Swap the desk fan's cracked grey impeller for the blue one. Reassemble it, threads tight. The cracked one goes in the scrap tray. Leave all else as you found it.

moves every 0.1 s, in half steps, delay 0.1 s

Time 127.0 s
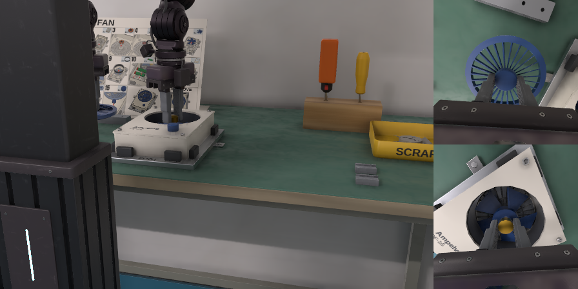C518 R473569513500600500571500570025e536463501 L420566526500600500600500493037e380505445

R500498498500608500500
R498498498500608500500
R498498496502608500500
R500498496502608500500e504524480
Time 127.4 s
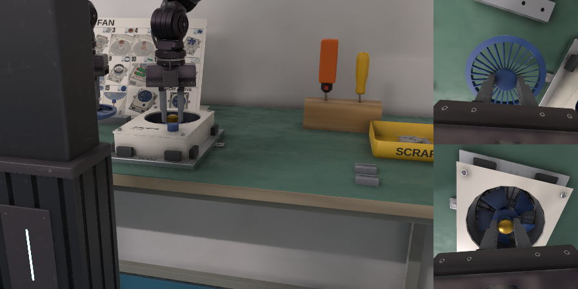C518 R473569513500600500600500494025e538470495 L420566526500600500600500493037e380505445

R500500498500608500500
R500500498500608500500
R500498498502608500500
R500498498500608500500
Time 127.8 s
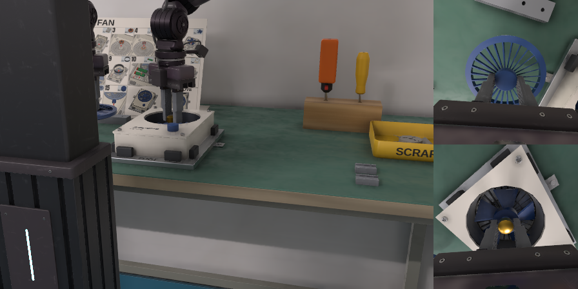C518 R473569513500600500563500422025e539476490 L420566526500600500600500493037e380505445

R500500498500608500500
R500498498502608500500e499518484
R500498498500608500500e500504496
R500500498500608500500e500504496
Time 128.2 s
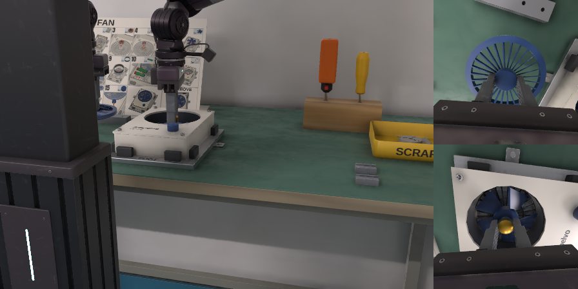C518 R473569513500600500485500401025e539482485 L420566526500600500600500493037e380505445

R500498498502608500500e500502498
R500498498500608500500e500498504
R500498498500598500500e498498502
R500498498502586500500
